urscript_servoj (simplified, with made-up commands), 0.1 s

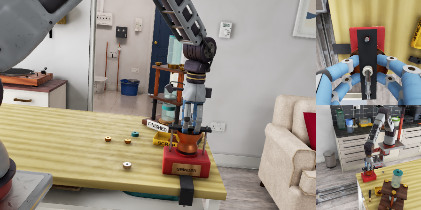R joints 47 40 92 0 47 -47, 645 -450 152, 1 -1 -100, 100 1 1, 24, tips 19 -20 146, 18 20 146, -18 20 146, -18 -20 146. Torso joints 507. Base. Camera -230 -342 454, 96 0 -26, 3 -100 10
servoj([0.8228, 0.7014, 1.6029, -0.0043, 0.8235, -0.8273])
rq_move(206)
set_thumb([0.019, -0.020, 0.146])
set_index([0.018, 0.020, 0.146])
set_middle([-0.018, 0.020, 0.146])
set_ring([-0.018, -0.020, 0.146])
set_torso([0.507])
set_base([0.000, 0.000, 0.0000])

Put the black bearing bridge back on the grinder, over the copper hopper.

servoj([0.8227, 0.7062, 1.6054, -0.0043, 0.8162, -0.8272])
rq_move(236)
set_thumb([0.019, -0.006, 0.140])
set_index([0.018, -0.002, 0.137])
set_middle([-0.018, -0.002, 0.137])
set_ring([-0.018, 0.002, 0.137])
set_base([0.000, 0.000, 0.0001])
